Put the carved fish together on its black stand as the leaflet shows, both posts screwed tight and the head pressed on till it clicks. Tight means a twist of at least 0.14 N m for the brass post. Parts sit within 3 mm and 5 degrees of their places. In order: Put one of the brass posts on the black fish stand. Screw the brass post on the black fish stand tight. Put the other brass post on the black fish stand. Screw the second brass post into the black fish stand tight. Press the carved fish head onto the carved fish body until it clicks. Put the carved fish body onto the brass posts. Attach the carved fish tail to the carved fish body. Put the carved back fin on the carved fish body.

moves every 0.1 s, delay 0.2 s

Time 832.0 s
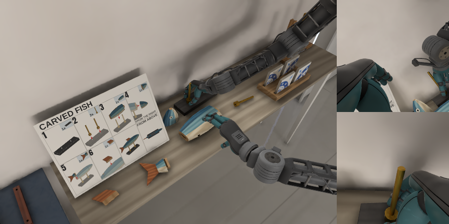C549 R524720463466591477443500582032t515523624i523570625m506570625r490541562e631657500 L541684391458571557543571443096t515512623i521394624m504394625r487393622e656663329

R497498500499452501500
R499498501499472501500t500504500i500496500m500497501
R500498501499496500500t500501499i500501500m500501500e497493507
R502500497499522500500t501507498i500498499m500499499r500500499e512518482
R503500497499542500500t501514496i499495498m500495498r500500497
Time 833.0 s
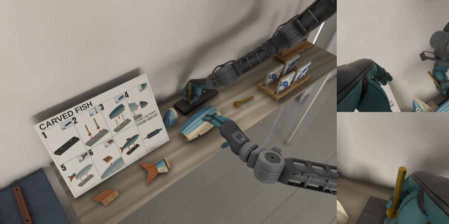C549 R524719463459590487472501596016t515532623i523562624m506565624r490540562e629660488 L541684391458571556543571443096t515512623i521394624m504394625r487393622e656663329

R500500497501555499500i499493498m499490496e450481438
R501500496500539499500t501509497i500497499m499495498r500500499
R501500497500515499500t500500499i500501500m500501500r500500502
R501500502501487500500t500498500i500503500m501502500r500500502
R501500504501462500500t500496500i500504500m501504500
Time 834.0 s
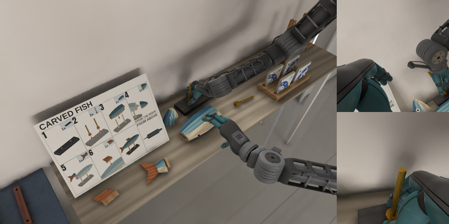C549 R524719463460591488470500595026t516527624i524566624m507569625r490540561e628658495 L541684391458571557542571443096t515512623i521394624m504394625r487393622e656663329

R497498501499445500500
R496498501499454500500
R497498502499474501500t500499500i500501500r500500501
R499498502499491501500t500498500
Rr500500501
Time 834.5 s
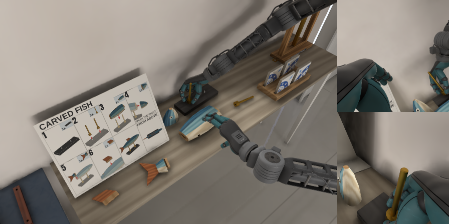C549 R523719462487591461405500532026t516527624i524566624m507569624r490540561e625642520 L541684391458571557542571443096t515512623i521394624m504394625r487393622e656663329

Ri500501500r500500501
Rt500499501i500502501m499501501r500500503
Rt500500501i500500501m499499501r500500504
R500500501t500502500i500500501
R499501504t500501500i500499500m500499500
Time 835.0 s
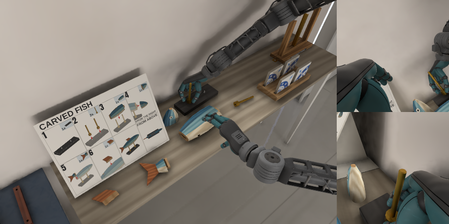C549 R523719462488591460404500529029t515525624i524569625m506570625r490540564e624641520 L541684391458571557542571443096t515512623i521394624m504394625r487393622e656663329

Rt500504500i500495500m500495500
R500500502t499499500i500494500m500495500
Rm500495500
Rt499506499i499499499m500499499r500500499
Rt500515497i499497498m500497498r500500497
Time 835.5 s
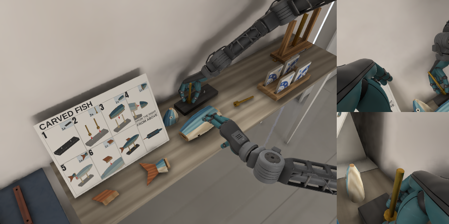C549 R523719463488591460404500529024t516525624i524563626m506564625r490540566e624641521 L541684391458571556543571443096t515512623i521394624m504394625r487393622e656663329

Rt501523493i499493497m500493496
Rt502520493i499492497r500500497
Rt501520493i499490497m500491496r500500497
R499499500500501500500t501519494
R499499500500504500500r500500497
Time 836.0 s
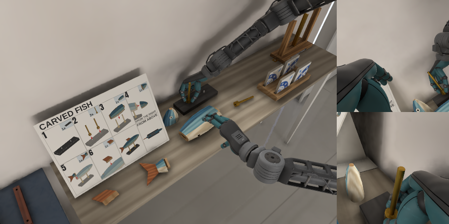C549 R524719463488591460404500529017t516531623i524562624m506563624r490541562e624641521 L541684391458571557543571443096t515512623i521394624m504394625r487393622e656663329

R501500498500518500500e510517486
R503500497500538500500r500501497
R504500495499551500500e516540448
R504501494499557500500e504535435
R503501495500559501500t504518494m499489496r500501498e489526426
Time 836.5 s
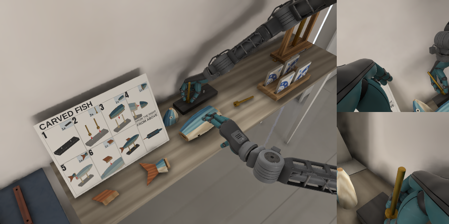C549 R524719464474591467422500563016t514531623i524562625m507563624r490541558e630653508 L541684392458571557543571443096t515512623i521394624m504394625r487393622e656663329

R502501494500560500500e476515422
R501501493500558500500e465501423
R501500493500555500500e458488430
R501500493500546499500t502512496i499494498m499493497r500501500
R502500494501524499500t500503499i500499499m500498499r500500501
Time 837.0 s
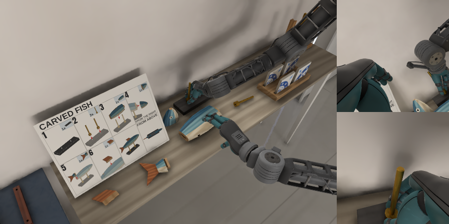C549 R524719463458590511527501596016t515531624i524562625m507563624r490542556e617658470 L541684391458571556542571443096t515512623i521394624m504394625r487393622e656663329

R502500497501498499500t500499500i500502500m500502500r500499500
R501501503500473500500t500497500i500504500m500504500r500499500
R500501506500455500500t500496500i500504500m500505500
R501500505501445500500m500503500e540511569
R500500504501441500500i500502500e533498577
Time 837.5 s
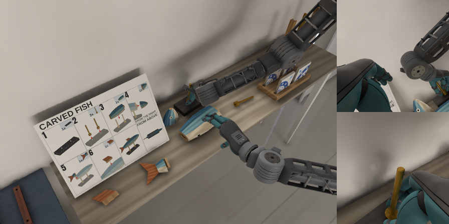C549 R524719462458590509522500598023t515528624i524565624m506566624r490542556e620659474 L541684391458571556542571443096t515512623i521394624m504394625r487393622e656663329

R498499503500440500500e522485577
R497499502500441500500t500499501i499498501m500497501r500498510
R497499502499444500500e497465563
R498499501499448500500i500497501m500496501
R498498502499464500500t500502500i500499500m500501501
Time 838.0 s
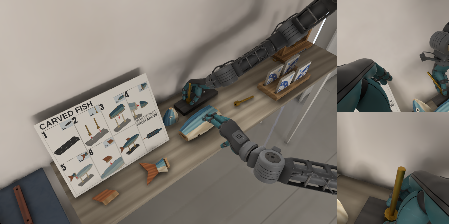C549 R524720462472591470425499566027t515525624i524566625m506567625r490540561e629650511 L541684391458571557542571443096t515512623i521394624m504394625r487393622e656663329

R499498502499487501500t501509498i500497499m500498499r500501500
R501500498499512500500t501517496i499493498m500494497r500500497e507511492
R503501497499535500500t502524493i499490497m499490496r500500497
R502500497499550500500i498490497m499491497r500500497e516539448
R502501498500557500500i498490497m499490497r500500497
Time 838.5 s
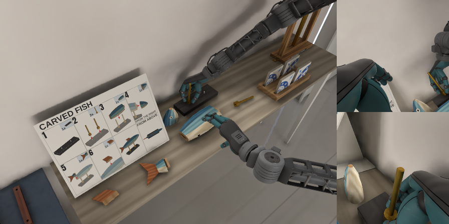C549 R524719462481591463411500545018t514530624i524563625m507563624r490540564e629649513 L541684392458571557543571443096t515512623i521394624m504394625r487393622e656664329

R502501498500560500500t504519494i498489497m500489496e491526426
R502501497500561500500i499490497r500500497e475513426
R501501496501559500500r500501497e460498433
R500501496501555500500i499491497m499492497e454486438
R500500496501547500500t502513496i499494498m499494498r500500499
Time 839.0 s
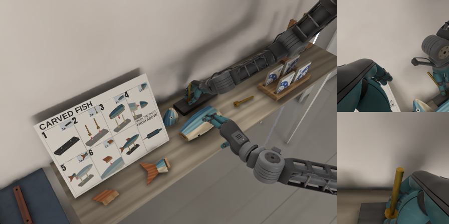C549 R524719462457590502506501600016t515530624i524561625m507562624r490541559e621659478 L541684391458571556543571443096t515512623i521394624m504394625r487393622e656663329

R501500497500527499500t501504499i499498499m500498499r500499501
R502500499500502499500t500499500i500501500m501501500
R502501504500475500500t500497500i500503500m501503500
R501501506501456500500t500495500i500506500m500505500r500500501
R501500505501446500500t500495500i500507500m500506500r500500504e538510569
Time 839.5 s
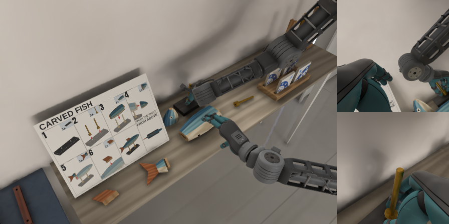C549 R524719461461591516539500592020t515528624i524563625m507564625r490540559e615657469 L541684391458571557542571443096t515512623i521394624m504394625r487393622e656663329

R499499504501442500500t500496500r500500505e531497577
R498499503500440500500t500498500m500503501r500500505e522484577
R497499502500440500500t501500500
R497499502499443500500t500501500e498465563
R497499501499446500500r500500501
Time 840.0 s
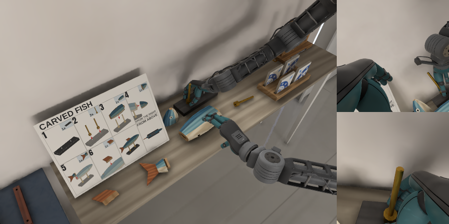C549 R524720462466591476442500582032t515522624i524570625m507570625r490540565e629653506 L541684391458571557542571443096t515512623i521394624m504394625r487393622e656663329

R498498502499461500500
R498499502499483501500
hold
hold
R500499501
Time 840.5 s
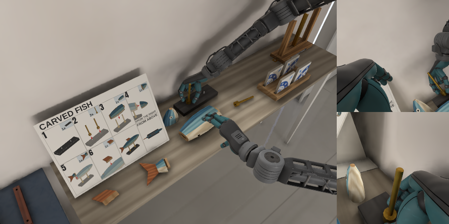C549 R523719462487591460404499529032t515523624i524570625m507570625r490540566e624641520 L541684391458571557542571443096t515512623i521394624m504394625r487393622e656664329

hold
R499500501t500501500i500499500m500499500
R498500501t501506499i499498500m500497499r500500499
R497500501t500505500i500496500m500495500r500501500
Ri500496500m500495500
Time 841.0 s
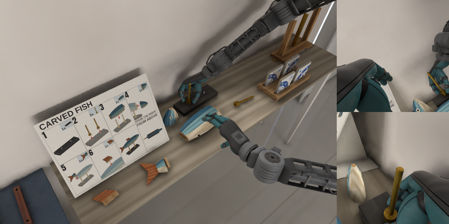C549 R523719463487591460404500529029t515525624i524569625m507569625r490540566e624641521 L541684391458571557543571443096t515512623i521394624m504394625r487393622e656664329

Rt500498500i500496500m500496500r500500501
Ri500496500m500497500
Rt500506499i500499500m500498499r500499500
R499500500t501515497i499497499m499496498r500500497
Rt502523494i499493498m499492497
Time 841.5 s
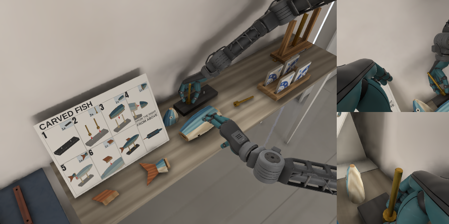C549 R523719463487591460404500529023t515525624i524563625m507563625r490540566e623641520 L541684391458571557543571443096t515512623i521394624m504394625r487393622e656664329

Rt502521493i499492497m499492496r500500497
Rt502517495m500491497r500500497
R500500500500502500500t502517495i499491498
R501500499500508500500i499491498r500500497
R503500497500527499500t502518494m500491496r500501497e514523479
R504501496499545500500t503519494i498491497m499490496
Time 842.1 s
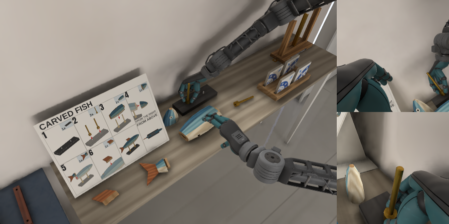C549 R523719463486591460405499532017t515531624i524563625m506562625r490540561e625643519 L541684391458571557542571443096t515512623i521394624m504394625r487393622e656664329

R505501496499555501500r500501497e512538443
R505501496500558500500t504518494e498531434
R504501495500558500500r500501498e485522427
R503501495500558500500t503517494i499492497m500491496e475510424
R503501495500557500500r500502499e464496426
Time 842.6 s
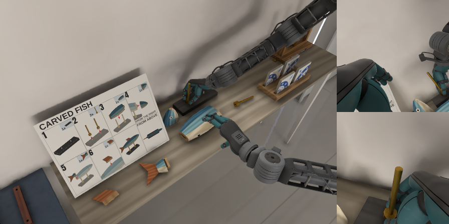C549 R523719462459590489474500596016t515531624i523563625m505562625r490542556e626659490 L541684391458571557543571443096t515512623i521394624m504394625r487393622e656663329

R502501494500553499500t501514496i499494498m500494497r500501500e458484434
R503500495500533499500t500505499i499498500m500498499
R503500498500508499500t500499500i500501500m500501500r500499500
R502501504501479500500t500497500i500503500m500503500r500499500
R500501506501456500500t500496500i500505500m500505500
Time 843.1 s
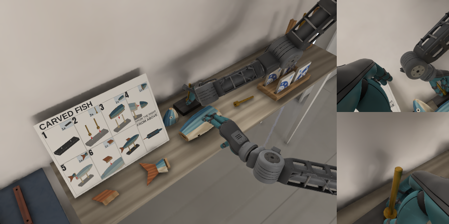C549 R524719461461590518542500591018t515530624i523563625m505562624r490543556e613655465 L541684391457571556542571443096t515512623i521394624m504394625r487393622e656664329

R500500505500444500500t500495500i500506500m500507500r500498504e539509570
R499500504500442500500t500495500m500507501r500498506e531496576
R498500503500442500500t500497500m501505501r500499507e521484575
R497500502500442500500t500505500i500496500m501497501r500500507
R497500501500444500500i500496500m501497501e497465562
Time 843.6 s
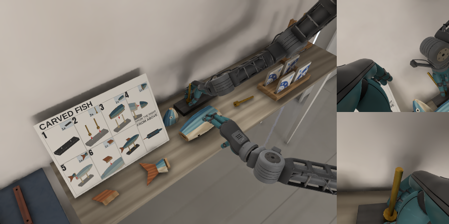C549 R524720462461591484460500592031t515523624i524570625m506569624r490540561e629657499 L541684391458571557542571443096t515512623i521394624m504394625r487393622e656663329

R497500501499447500500i500496500m500497501r500500502
R497499502499463500500t500504500i500496500m500496500
R499499503499486501500t500499500i500501500m500501500
R502500498499513500500t501506498i500499499m500498499r500500499
R503501497499537500500t501514496i499496498m500496498r500500497e518532468
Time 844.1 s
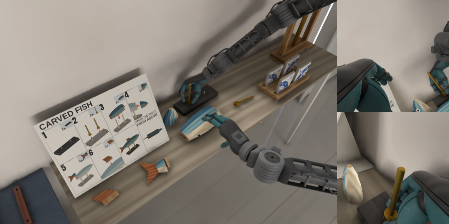C549 R523719463487591461405499531021t515528624i524564625m506564625r490540566e625642520 L541684392458571557542571444096t515512623i521394624m504394625r487393622e656663329

R503501496499551500500t502523493i499489498m499490497
R502500497500557501500i499490498m499491497r500500497e505535436
R502500497500558500500t503519494m499491497r500500497
R501500496500558500500i498490497
R501500496500558500500r500500497e467502425
